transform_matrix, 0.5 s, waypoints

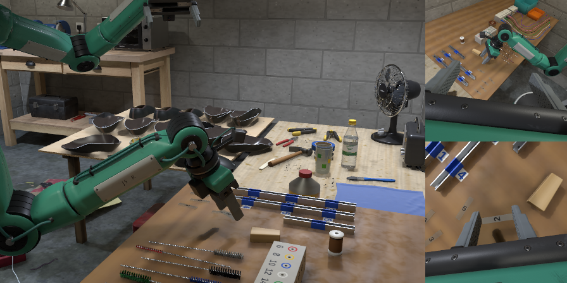R 618 -225 43, 46 13 -88, 27 -96 0, 49. L 585 109 417, -5 -88 -47, -100 7 -2, 110. Camera 315 -1065 479, 29 91 -30, 95 -30 0
right matrix: 0.845 0.272 0.461 0.618 0.238 -0.962 0.131 -0.225 0.479 -0.001 -0.878 0.043; gripper: 0.049
left matrix: -0.044 -0.998 -0.050 0.585 -0.473 0.065 -0.879 0.109 0.880 -0.015 -0.474 0.417; gripper: 0.110

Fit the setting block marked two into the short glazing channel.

right matrix: 0.594 0.677 0.436 0.744 0.526 -0.736 0.426 -0.271 0.609 -0.024 -0.793 0.068; gripper: 0.039
left matrix: -0.045 -0.998 -0.050 0.585 -0.473 0.065 -0.879 0.108 0.880 -0.016 -0.475 0.416
